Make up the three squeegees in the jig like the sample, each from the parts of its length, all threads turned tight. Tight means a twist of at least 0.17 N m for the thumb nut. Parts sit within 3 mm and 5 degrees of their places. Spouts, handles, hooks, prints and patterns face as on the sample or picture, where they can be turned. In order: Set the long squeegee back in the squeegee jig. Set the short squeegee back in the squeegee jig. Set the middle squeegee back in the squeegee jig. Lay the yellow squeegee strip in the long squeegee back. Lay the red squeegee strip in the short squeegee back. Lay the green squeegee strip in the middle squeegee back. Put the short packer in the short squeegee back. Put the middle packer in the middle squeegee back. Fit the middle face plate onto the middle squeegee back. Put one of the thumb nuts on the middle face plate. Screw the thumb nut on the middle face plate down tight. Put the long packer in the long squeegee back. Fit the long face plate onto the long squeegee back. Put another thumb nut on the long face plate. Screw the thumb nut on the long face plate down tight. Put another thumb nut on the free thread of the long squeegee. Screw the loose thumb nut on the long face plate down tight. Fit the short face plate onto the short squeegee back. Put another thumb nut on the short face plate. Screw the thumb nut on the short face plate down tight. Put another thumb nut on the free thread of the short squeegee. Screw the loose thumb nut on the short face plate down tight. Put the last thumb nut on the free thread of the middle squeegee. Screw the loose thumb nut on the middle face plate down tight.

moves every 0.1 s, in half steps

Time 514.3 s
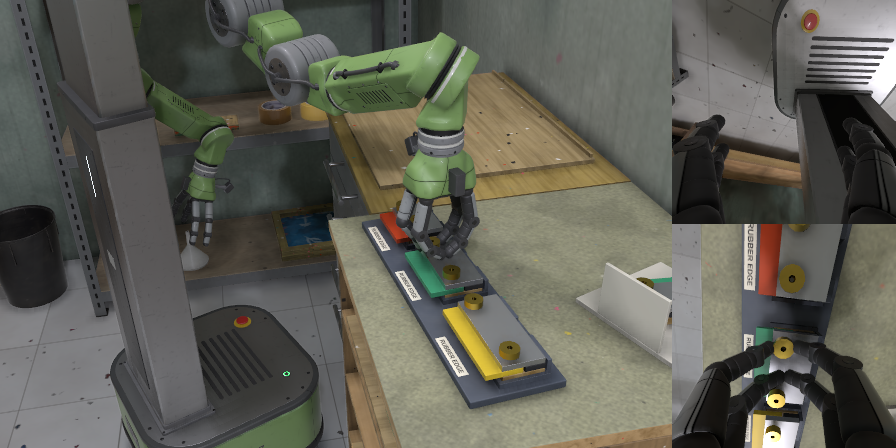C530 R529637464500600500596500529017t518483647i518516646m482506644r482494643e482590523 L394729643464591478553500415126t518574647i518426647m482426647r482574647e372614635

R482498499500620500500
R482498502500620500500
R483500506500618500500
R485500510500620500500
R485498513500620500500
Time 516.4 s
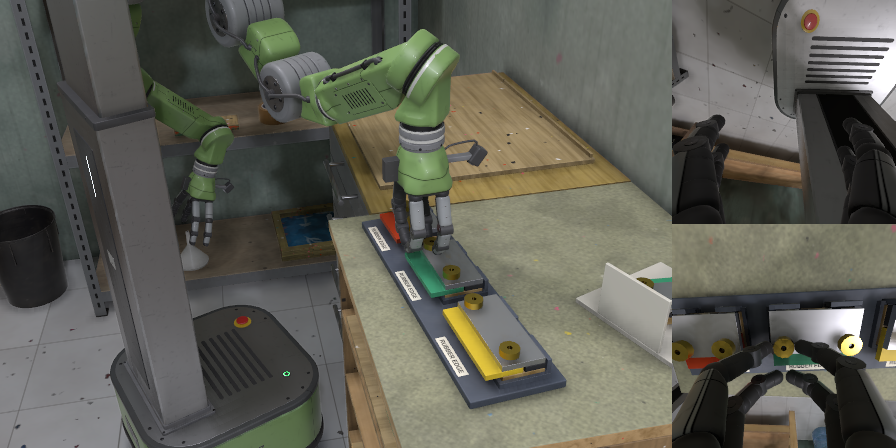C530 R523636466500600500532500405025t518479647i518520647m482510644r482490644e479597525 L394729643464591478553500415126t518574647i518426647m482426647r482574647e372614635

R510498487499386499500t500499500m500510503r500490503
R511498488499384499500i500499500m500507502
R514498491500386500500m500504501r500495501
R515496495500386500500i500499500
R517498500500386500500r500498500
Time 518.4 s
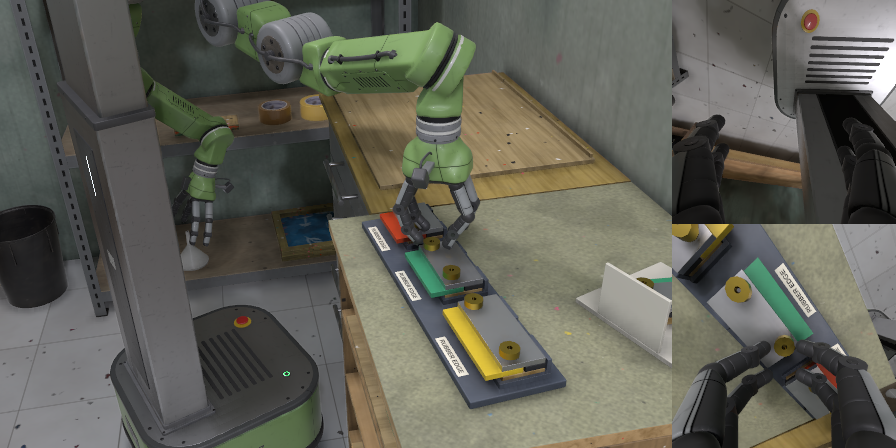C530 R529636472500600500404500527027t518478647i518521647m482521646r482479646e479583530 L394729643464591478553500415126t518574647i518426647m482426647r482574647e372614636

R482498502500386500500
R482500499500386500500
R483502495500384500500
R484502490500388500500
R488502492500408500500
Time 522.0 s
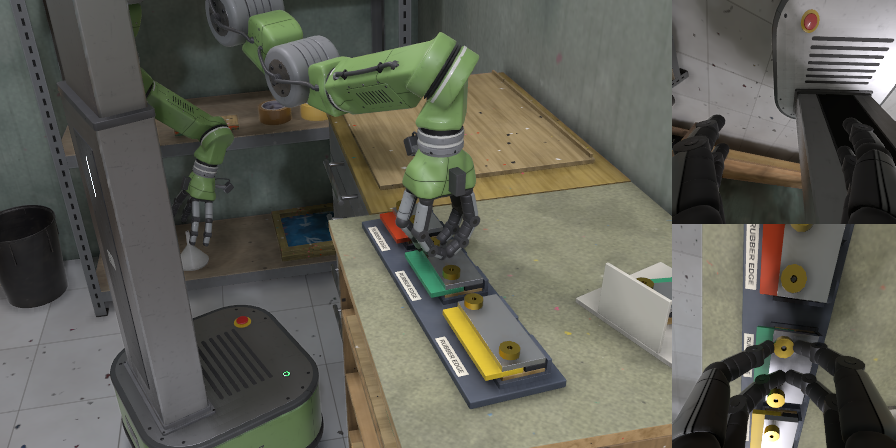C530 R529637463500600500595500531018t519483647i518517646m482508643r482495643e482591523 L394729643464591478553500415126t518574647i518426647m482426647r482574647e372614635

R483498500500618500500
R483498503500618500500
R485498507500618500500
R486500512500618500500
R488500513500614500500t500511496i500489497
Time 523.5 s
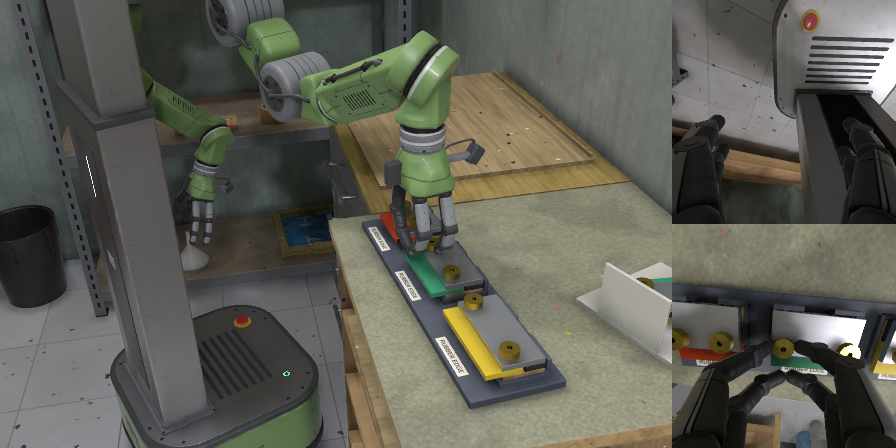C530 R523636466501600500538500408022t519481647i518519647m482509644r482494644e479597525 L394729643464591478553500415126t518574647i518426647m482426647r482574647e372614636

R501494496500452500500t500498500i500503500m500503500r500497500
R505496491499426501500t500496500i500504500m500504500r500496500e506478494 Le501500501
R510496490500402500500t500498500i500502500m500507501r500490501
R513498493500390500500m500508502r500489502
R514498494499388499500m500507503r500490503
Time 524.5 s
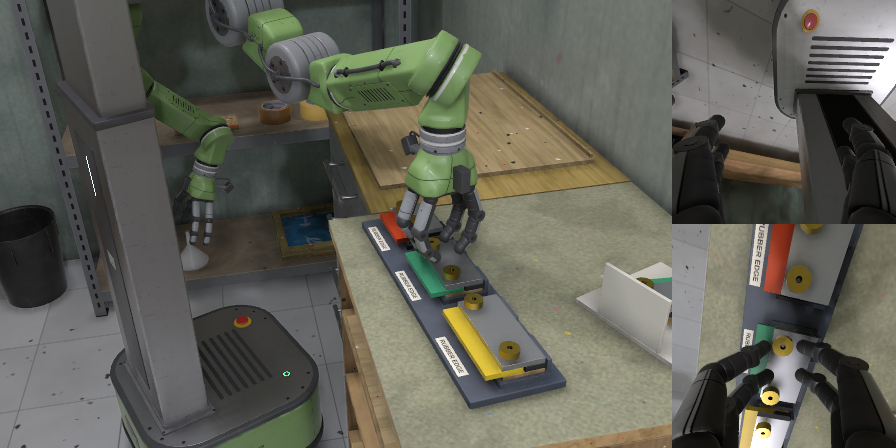C530 R530636464500600500583500556028t519478647i518522647m482521646r482480646e482589523 L394729643464591478553500415126t518574647i518426647m482426647r482574647e372614636

R512498514500388500500
R509498514500388500500
R506498517500388500500
R502498518500388500500
R499498518499390499500
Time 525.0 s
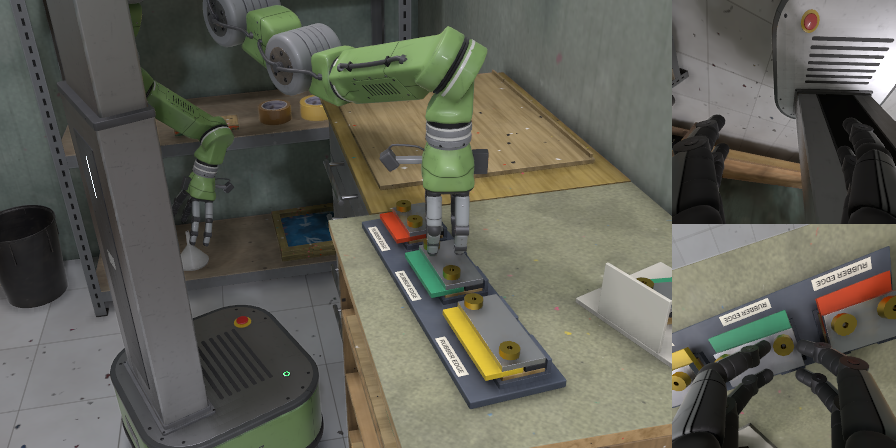C530 R532636468500600500497500600028t519478647i518522647m482521646r482479646e483586525 L394729643464591478553500415126t518574647i518426647m482426647r482574647e372614636

R496498518500388500500
R492498517500388500500
R489500514500388500500
R486502514500392500500
R488502510500410500500e489486512 Le499500501
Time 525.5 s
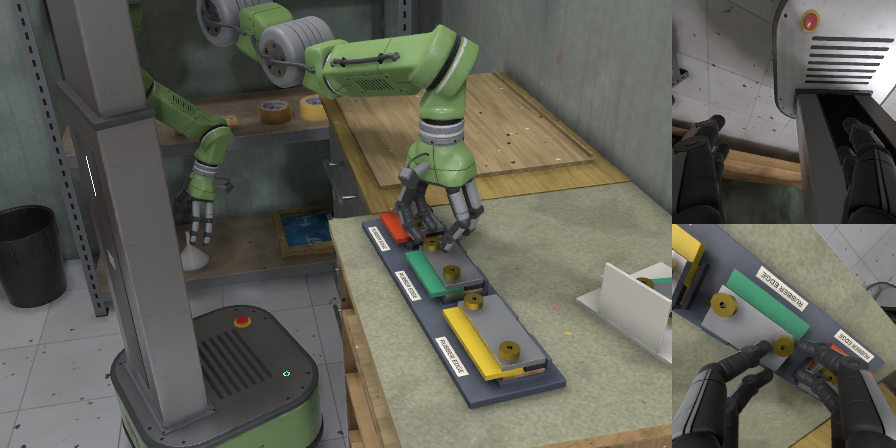C530 R530636471500600500416500554028t519478647i518522647m482521646r482479646e480585529 L394729643464591478553500415126t518574647i518426647m482426647r482574647e372614636

R490502507500434500500
R494500503500464500500
hold
hold
R499500501
Rt500504500i500497500m500498500r500502500
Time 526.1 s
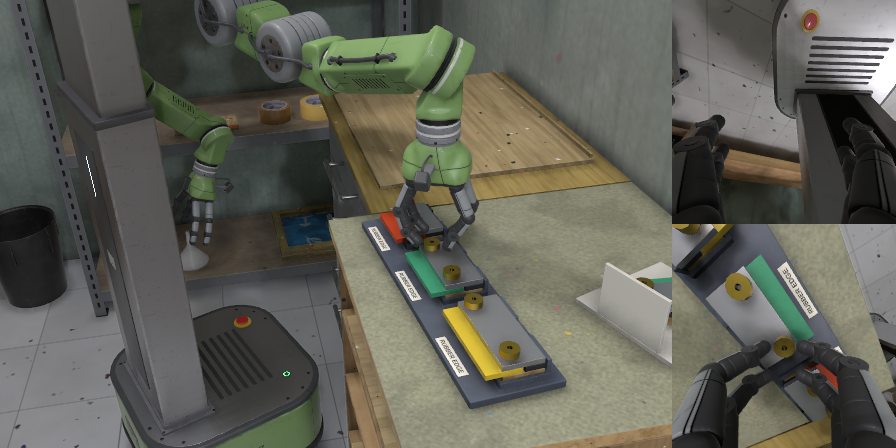C530 R529637472500600500406500533028t519478647i518522647m482521646r482479646e479583530 L394729643464591478553500415126t518574647i518426647m482426647r482574647e372614636

Rt500506500i500495500m500495500r500505500
Rt500506500i500495500
R497498500t500506500i500495500m500495500r500505500
R497498500500502500500t500501499i500500499m500495500r500505500
R499498501500506500500i500500499m500495500
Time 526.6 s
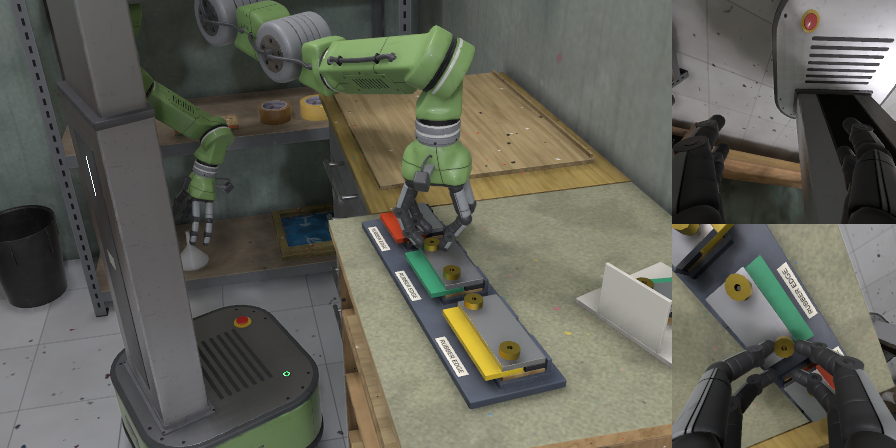C530 R529637472500600500406500534020t519483648i518519647m482515646r482485646e479583530 L394729643464591478553500415126t518574647i518426647m482426647r482574647e372614636

R500498500500514500500t500512495i500485494m500489495r500511495
R501498499499530499500t500521491i500473488m500478488r500522488
R504498498499546499500t500528487i500464481m500471482r500530482
R507498496500564500500t500526487m500477486r500523486
R508498494500578500500
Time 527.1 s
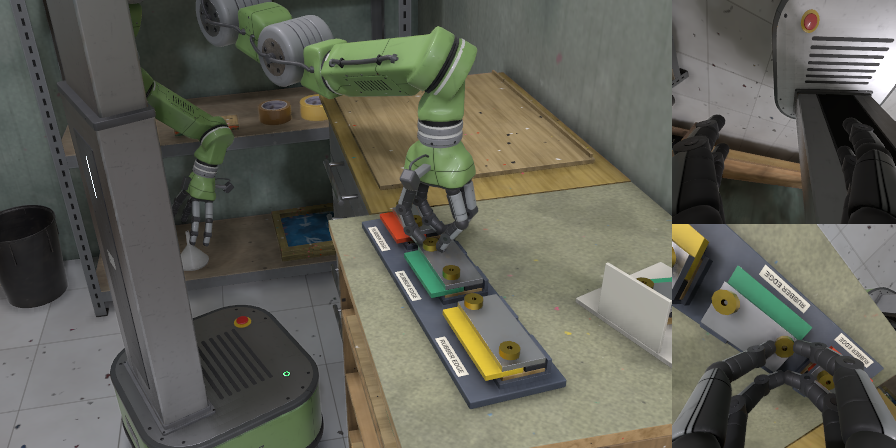C530 R530637471500600500422500562016t519485646i518517646m482505642r482495642e480584529 L394729643464591478553500415126t518574647i518426647m482426647r482574647e372614636

R507496493500584500500
R505496491500584500500m500479488r500521488
R504496490500584500500
R501498490500582500500
R500498492500568500500
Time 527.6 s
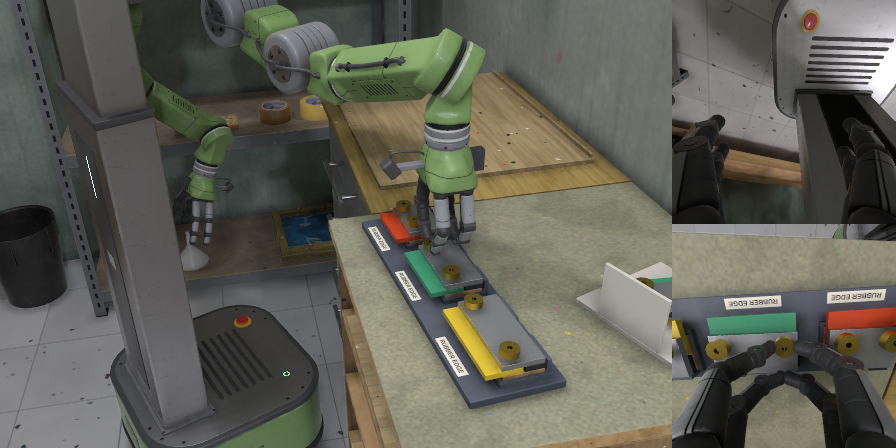C530 R532637468500600500485500599016t518485646i518517646m482505642r482495642e482586526 L394729643464591478553500415126t518574647i518426647m482426647r482574647e372614635

R500496494500550500500
R499496499500528500500t500524488i500466483
hold
hold
R499498501500514500500
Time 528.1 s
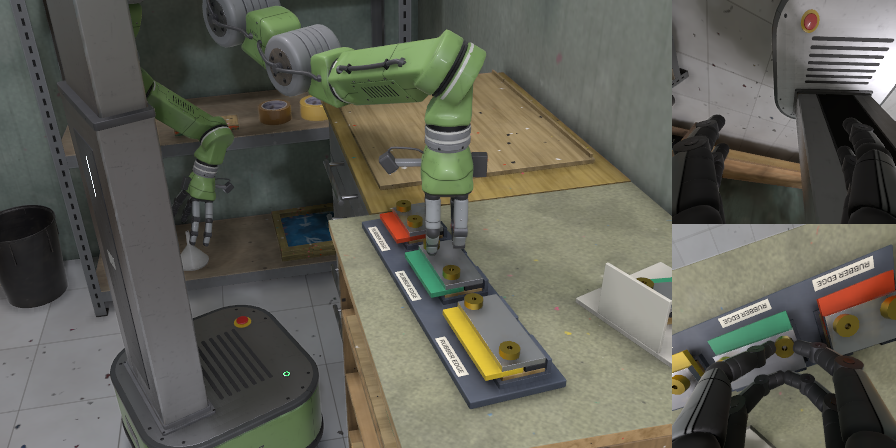C530 R532637467500600500508500600016t518485647i518517646m482505642r482495642e482587525 L394729643464591478553500415126t518574647i518426647m482426647r482574647e372614635

R497498497500532500500
R496498493500558500500m500480489r500520489
R494498492500578500500
R494498492500572500500
R496498496500554500500t501524488i500467483r500519489
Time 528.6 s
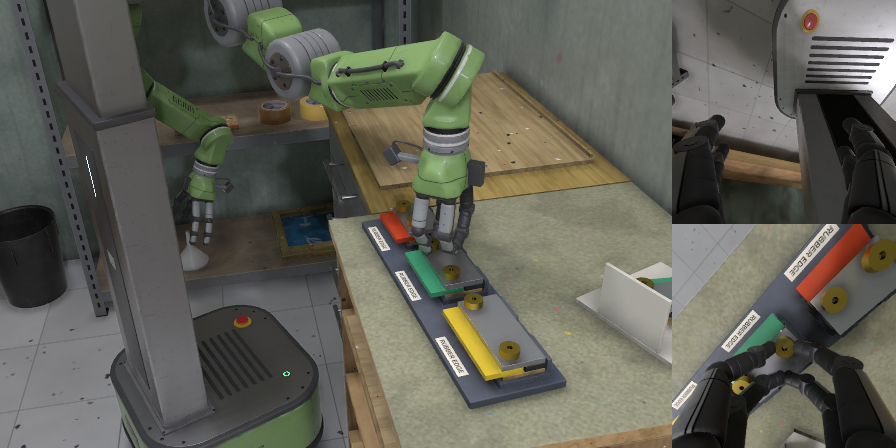C530 R531637465500600500554500584016t518485647i518517646m482505642r482495642e483588524 L394729643464591478553500415126t518574647i518426647m482426647r482574647e372614635

R496496499500530500500
R499498501500512500500t501523488i500468483m500481489
Rt501523489
Ri499468484
R500498503500502500500
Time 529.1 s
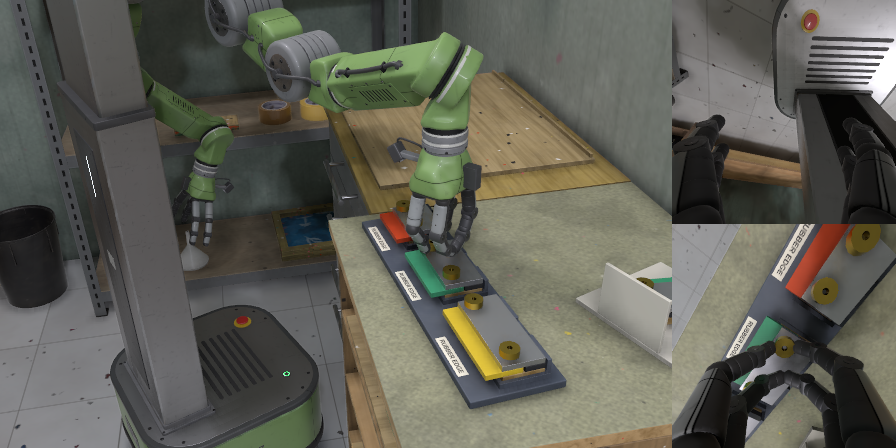C530 R530637465500600500565500576016t518485647i518517646m482505642r482495642e483589523 L394729643464591478553500415126t518574647i518426647m482426647r482574647e372614635

R499498501500514500500
R496498499500528500500
R496498499500536500500
R496496499500536500500
R496498499500530500500i499469484m500482490r500518490
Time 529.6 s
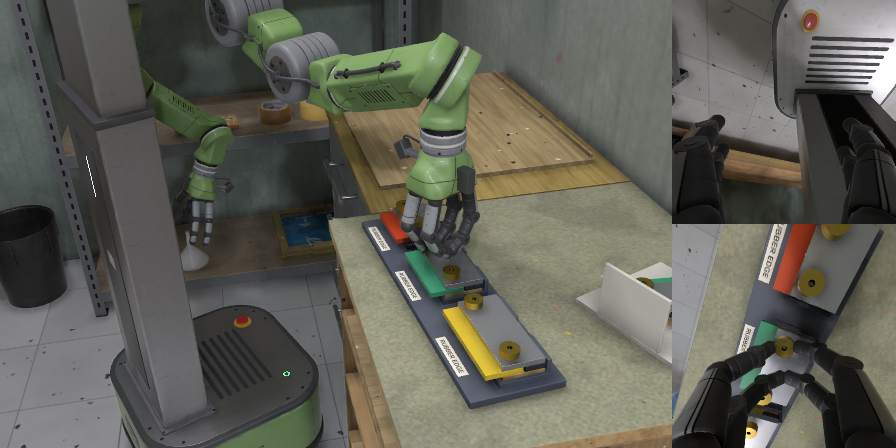C530 R530637464500600500579500561016t518485647i518517646m482505642r482495642e483589523 L394729643464591478553500415126t518574647i518426647m482426647r482574647e372614636

R497498500500522500500
R499498501500512500500
hold
hold
R499498501500510500500
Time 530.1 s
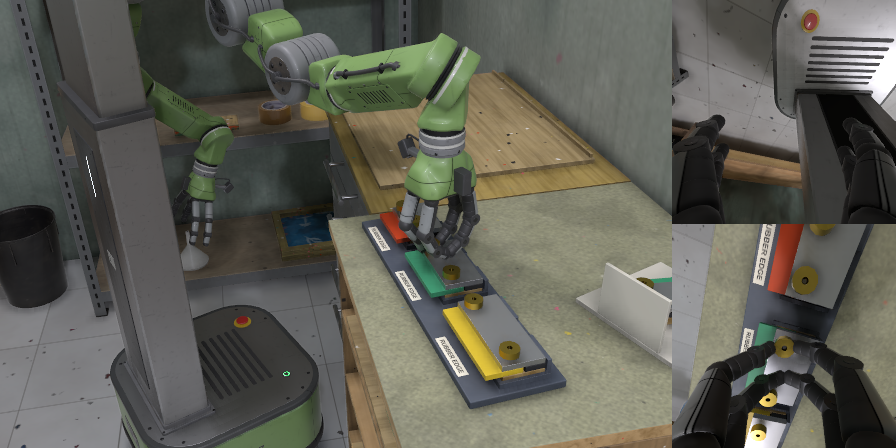C530 R529637464500600501585500552017t518485647i518517646m482505642r482495642e482590523 L394729643464591478553500415126t518574647i518426647m482426647r482574647e372614636

R497498500500516500500t501522489i499469484
R499498501500516500500i499469484
R499498501499512499500i499469484
R499498501499508499500t501523489i499469484
Ri498468484
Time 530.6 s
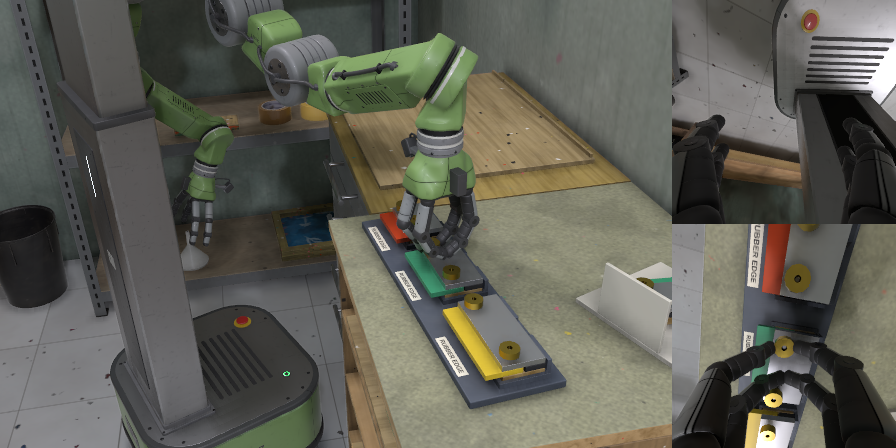C530 R529637464501600500590499544017t518484647i518517646m482505642r482495642e482590523 L394729643464591478553500415126t518574647i518426647m482426647r482574647e372614636

Ri498468484
Ri498468484
R500498500500504500500i498468484
R499498501500514500500i498468484
R497498500500524500500i498469484
R497498500500524500500i498469484
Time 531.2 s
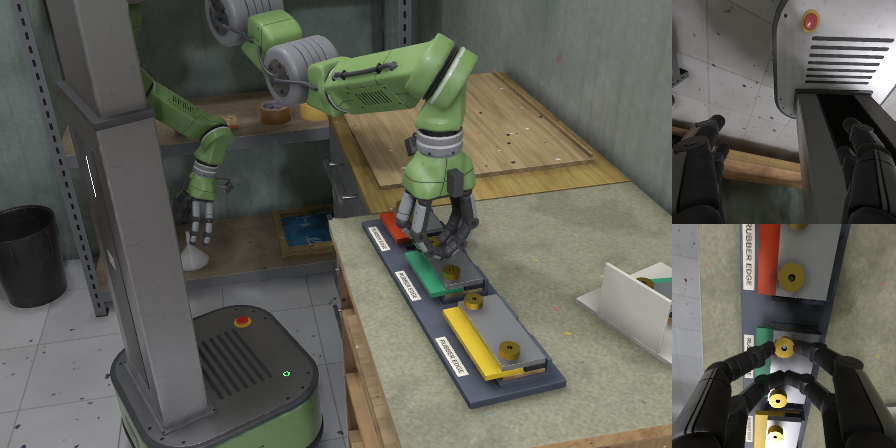C530 R529637463500600500594500535017t518484647i518517646m482505642r482495642e482590523 L394729643464591478553500415126t518574647i518426647m482426647r482574647e372614636

R497498500500520500500i498469484
Ri498468484
R500498500500506500500i498468484
Ri498468484
Ri497468484
Rt501518492i498475489m500486493r500514493
Rt500506498i499491497m500495498r500505498
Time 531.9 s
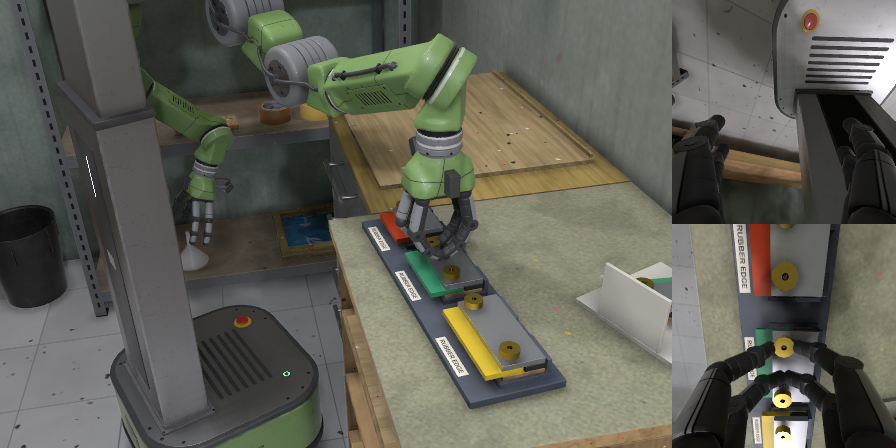C530 R528637463500600500596500529017t517484647i518517646m482505642r482495643e482591523 L394729643464591478553500415126t518574647i518426647m482426647r482574647e372614636

Rt500499500i500501500m500501500r500499500
Rt500499500i500501500m500501500r500499500
Rt500499500i500502500m500501500r500498500
Rt500498500i500502500m500502500r500498500
Rt501495500i500505500m500508501r500492501
Rt501494499i500505500m500511502r500489502
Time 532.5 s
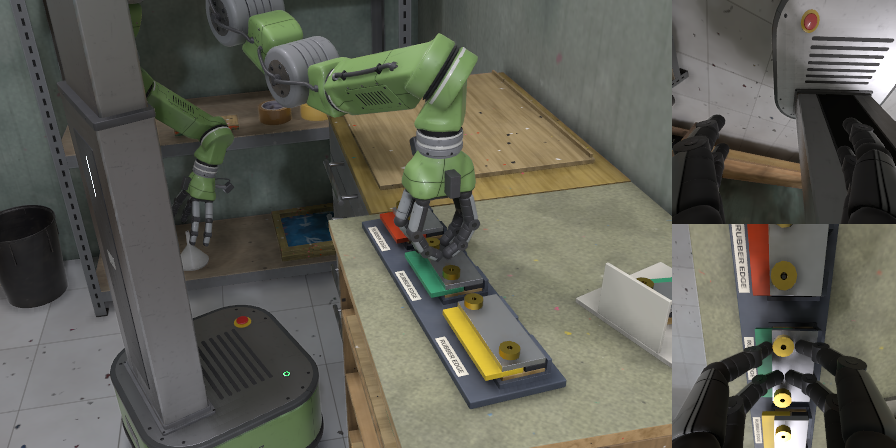C530 R529637463500600500596500528025t517480647i518521647m482509643r482491643e482591522 L394729643464591478553500415126t518574647i518426647m482426647r482574647e372614635

Rt501496499i500503500m500512503r500488503
Rt501499499i500500499m500509502r500491502
R499496501i500499500
R499494501t500501500m500503501r500497501
R499488501m500502501r500498501
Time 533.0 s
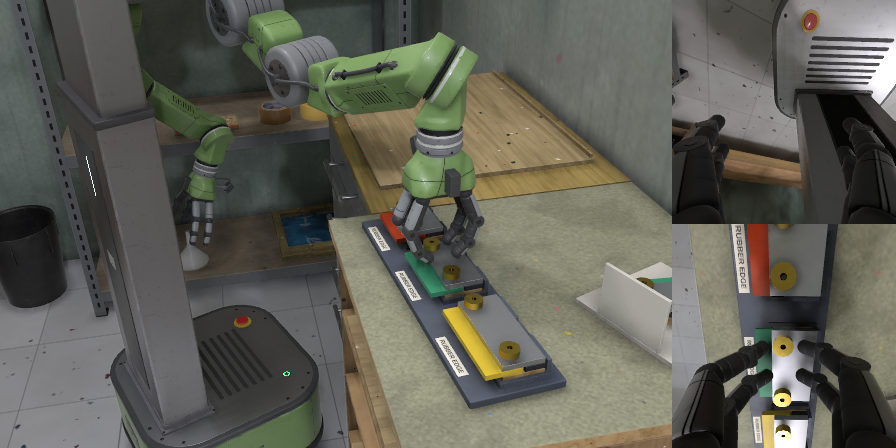C530 R529636463500600500596500528031t519476646i518523647m482522646r482479646e482590522 L394729643464591478553500415126t518574647i518426647m482426647r482574647e372614636

R499480501
R499474501
R499476501
R499482501
R499490501
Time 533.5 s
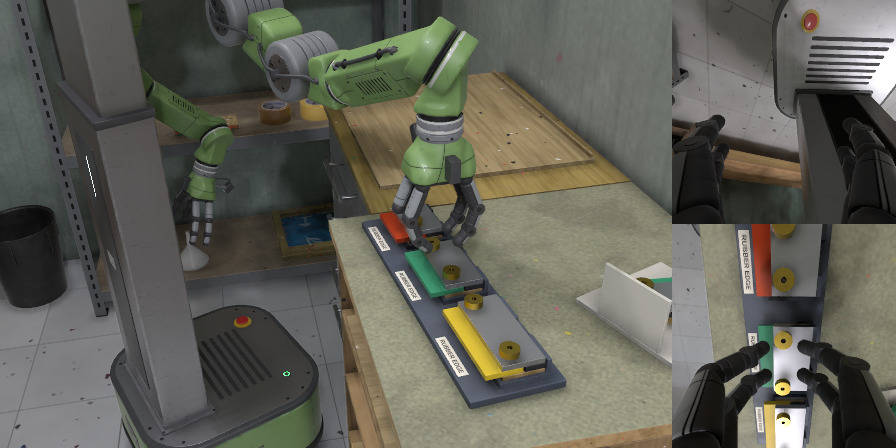C530 R529631463500600500596500528030t518477646i518523647m482523647r482477647e482588522 L394729643464591478553500415126t518574647i518426647m482426647r482574647e372614636

hold
hold
R500494494
R504492482
R510488457
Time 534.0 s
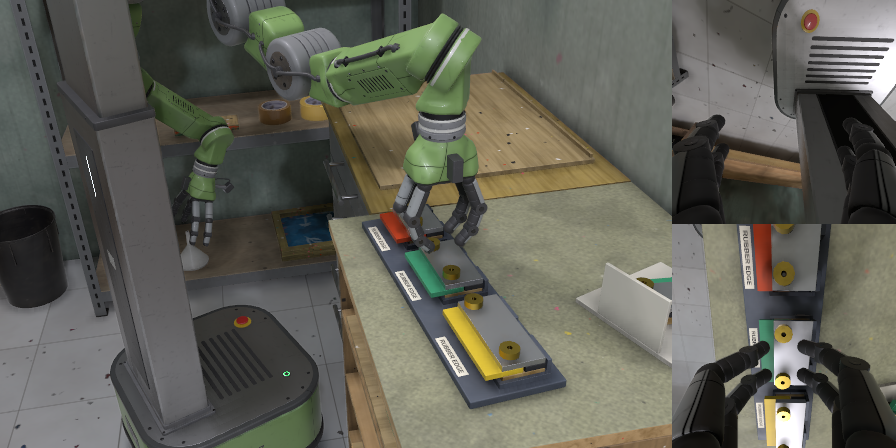C530 R529630460500600500596500528030t518477646i518523647m482523647r482477647e483587520 L394729643464591478553500415126t518574647i518426647m482426647r482574647e372614636

R516490437
R518494432
R517502439
R510504460
R505502480
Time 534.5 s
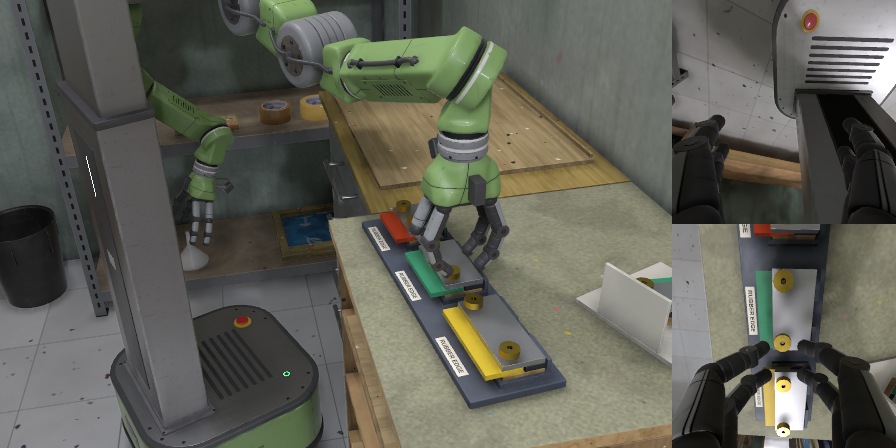C530 R533631446500600501596500528030t518477646i518523647m482523647r482477647e489578509 L394729643464591478553500415126t518574647i518426647m482426647r482574647e372614635

hold
R499496499
R499498501
hold
hold
R499502501500496500500
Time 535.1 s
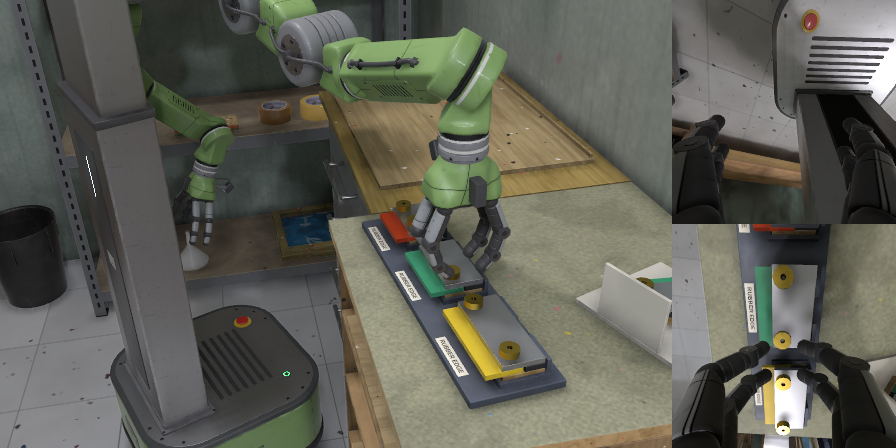C530 R533631445500600500596500528030t518477646i518523647m482523647r482477647e489577508 L394729643464591478553500415126t518574647i518426647m482426647r482574647e372614635

R499506501500490500500
R499512501500490500500
R499516501500492500500
R499518501
R499516501
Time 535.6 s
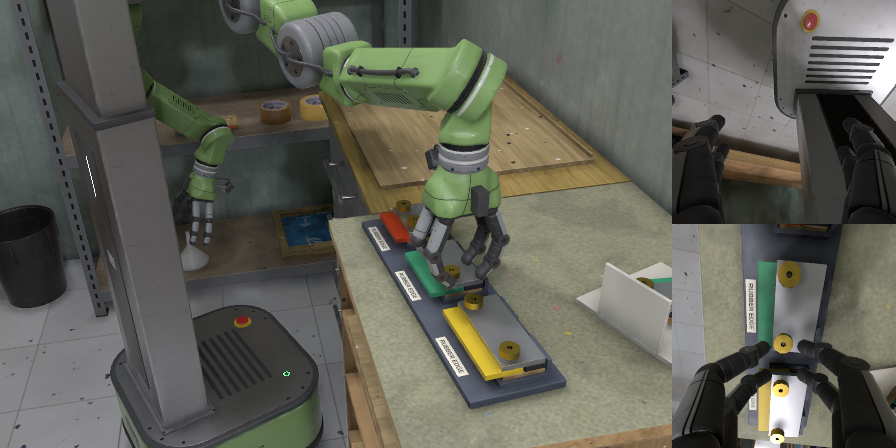C530 R533634445500600500594500535030t518477646i518523647m482523647r482477647e489578508 L394729643464591478553500415126t518574647i518426647m482426647r482574647e372614635

R499514501
R499510501
hold
hold
hold
R499498504t500505500i500494500m500494500r500506500
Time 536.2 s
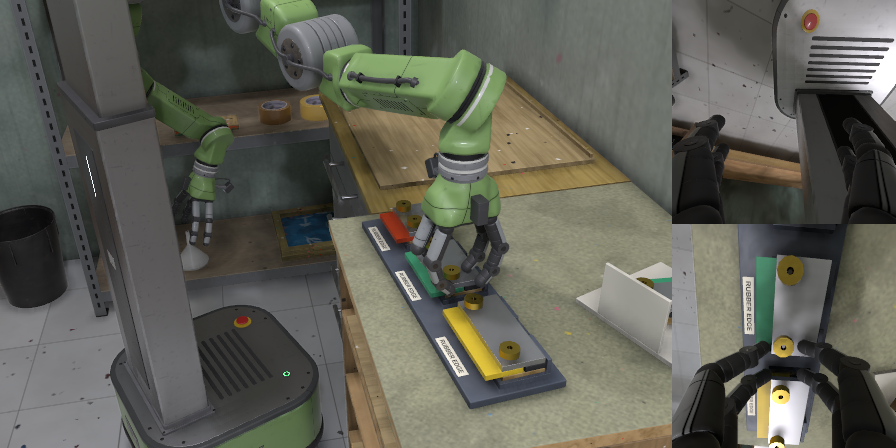C530 R533637445500600500594500535030t518477646i518523647m482523647r482477647e489579508 L394729643464591478553500415126t518574647i518426647m482426647r482574647e372614635

Rt500511500i500489500m500489500r500511500
Rt500503499i500494498m500494498r500506498
Rt500512496i500482493m500482493r500518493
Rt500521489i500470483m500472484r500528484
Rt500527486i500463478m500467480r500533480
